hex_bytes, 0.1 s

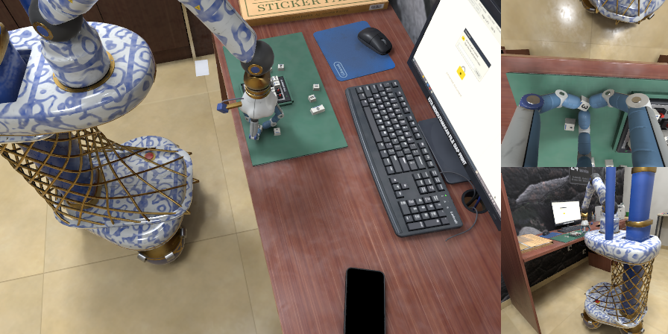R -16 911 678, 0 100 -1, 26 1 96, 16, tips 0 -15 132, 14 8 132, -14 8 133. Base. Camera 1672, -4 85 52, 100 4 0

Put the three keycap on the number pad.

8008007E7800800800FDF800800800800800800800800800800800800
